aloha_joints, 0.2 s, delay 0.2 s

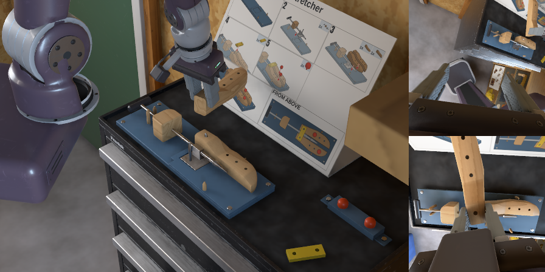R joints 38 9 49 110 -84 -3 72, 319 -376 139, 21 -9 -97, -43 -90 -1, 31. L joints -18 3 5 132 43 32 131, 336 12 323, 11 -42 -90, -54 -79 30, 94. Torso joints 939. Base. Camera -737 -585 917, 76 15 -63, 19 -98 -1
[-0.315, 0.051, 0.095, 2.309, 0.753, 0.566, 2.288, 1.00, 0.667, 0.153, 0.855, 1.917, -1.474, -0.059, 1.264, 0.33, 0.939, 0.000, 0.000, 0.000]

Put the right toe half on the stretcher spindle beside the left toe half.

[-0.315, 0.050, 0.096, 2.309, 0.755, 0.565, 2.286, 1.00, 0.601, -0.005, 1.039, 1.864, -1.186, 0.062, 1.479, 0.00, 0.939, 0.000, 0.000, 0.000]
